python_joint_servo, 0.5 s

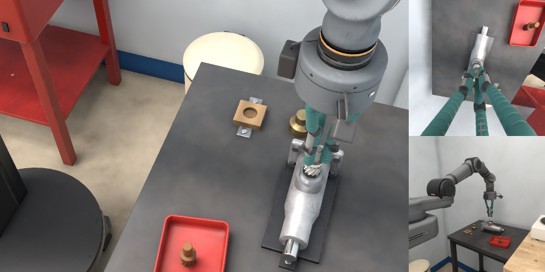R joints 13 -16 58 63 -19 69 -163, 690 -13 141, 0 0 -100, -55 -83 1, 12. Torso joints 826. Camera 687 -506 792, -19 57 -80, 95 31 0
arm.servo_j([0.232, -0.283, 1.007, 1.107, -0.338, 1.212, -2.838])
arm.gripper.move(0.012)
torso.move(0.826)

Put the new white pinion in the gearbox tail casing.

arm.servo_j([0.234, -0.286, 1.032, 1.113, -0.326, 1.175, -2.825])
arm.gripper.move(0.000)
